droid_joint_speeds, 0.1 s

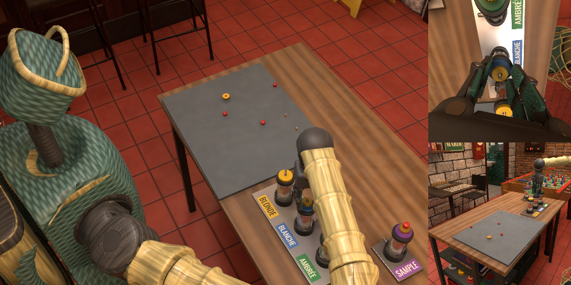R joints 110 73 76 129 -82 -90 2, 552 -331 1005, 0 0 -100, -81 59 0, 36. Torso joints 624. Base. Camera -52 -791 2124, 37 54 -76, 77 -63 -7

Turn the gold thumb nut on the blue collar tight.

[-0.09, 0.00, 0.11, 0.00, 0.00, -0.04, -1.84, 0.68, -0.003, 0.000, 0.000, 0.00]
